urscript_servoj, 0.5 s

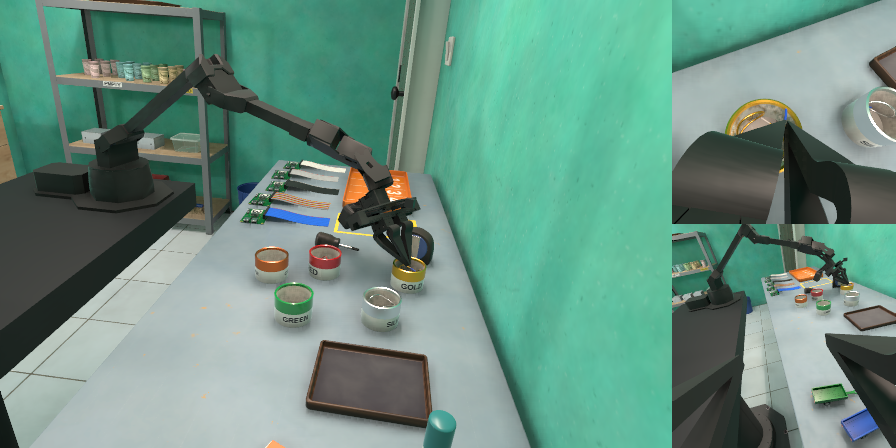R joints -1 -15 143 81 74 49, 307 -283 221, 14 95 -29, 99 -12 9, 66. L joints 12 52 55 34 42 127, 704 261 56, 47 -48 -75, -71 -70 0, 1. Camera 624 -410 407, -6 91 -40, 99 10 7
servoj([-0.0261, -0.2565, 2.4912, 1.4072, 1.2945, 0.8555]) # right
rq_move(0) # right
servoj([0.2018, 0.9131, 0.9547, 0.5951, 0.7291, 2.2106]) # left
rq_move(252) # left

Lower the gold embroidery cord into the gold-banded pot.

servoj([0.2078, 1.0456, 0.6710, 0.3862, 0.9460, 2.4070]) # left
rq_move(254) # left
